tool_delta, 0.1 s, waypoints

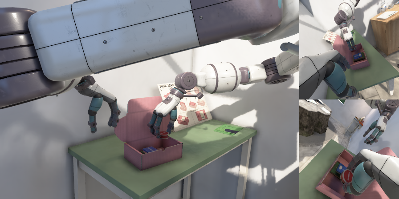R 68 356 985, -7 99 11, -81 1 -58, 43, tips 21 23 153, 31 89 155, 6 85 155. L -162 277 827, 0 100 0, -62 0 -79, 70, tips 21 -13 153, 30 -103 155, 6 -104 155. Base. Camera 1267, 1 21 98, 100 -3 0

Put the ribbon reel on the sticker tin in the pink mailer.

R501556511499499499485t502518497i499486497m500496499 L501500500500500500501t500499500i500500500m500500500 B500500500
